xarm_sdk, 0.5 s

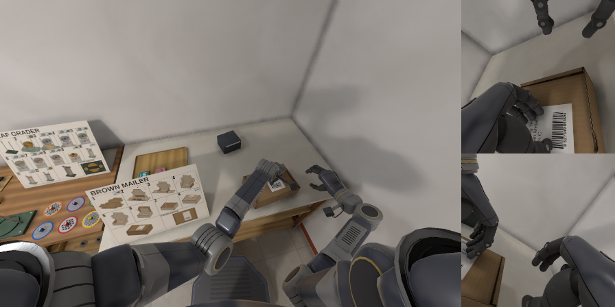R 459 -380 147, 56 16 -81, 80 14 58, 45, tips 15 17 125, 24 77 126, 6 77 126, -10 40 66, -22 39 60. L 489 -233 89, 1 -1 -100, -73 69 -1, 36, tips 15 -22 124, 21 -73 125, 4 -72 125, -13 -73 121, -28 -75 109. Base. Camera 111 -5 760, 64 -2 -77, -3 -100 0
right.set_servo_cartesian([459.0, -380.1, 147.5, 144.3, -3.1, 101.9])
right.set_gripper_position(396)
right.move_thumb(15.0, 16.9, 125.0)
right.move_index(24.0, 76.7, 125.7)
right.move_middle(6.0, 76.5, 125.6)
right.move_ring(-10.2, 40.2, 66.2)
right.move_little(-21.6, 38.8, 60.0)
left.set_servo_cartesian([488.7, -233.2, 89.5, -179.2, 0.2, -133.4])
left.set_gripper_position(318)
left.move_thumb(14.5, -21.6, 124.4)
left.move_index(21.4, -72.7, 125.2)
left.move_middle(3.9, -72.5, 125.0)
left.move_ring(-12.8, -72.8, 121.5)
left.move_little(-27.5, -74.9, 108.8)
base.move(0.0, 0.0, 0.0)

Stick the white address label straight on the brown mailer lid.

right.set_servo_cartesian([457.9, -379.4, 147.4, 144.2, -2.9, 101.9])
right.set_gripper_position(394)
right.move_thumb(15.1, 16.6, 125.0)
right.move_index(23.9, 76.8, 125.7)
right.move_middle(6.0, 76.6, 125.5)
right.move_ring(-10.2, 40.3, 65.7)
right.move_little(-21.3, 38.7, 60.0)
left.set_servo_cartesian([457.9, -243.3, 81.9, -179.1, 0.2, -133.4])
left.set_gripper_position(316)
left.move_thumb(14.8, -21.5, 124.5)
left.move_index(21.4, -72.6, 125.2)
left.move_middle(3.9, -72.9, 125.1)
left.move_ring(-12.8, -73.6, 121.5)
left.move_little(-27.5, -74.8, 108.8)
base.move(0.0, -0.1, 0.0)
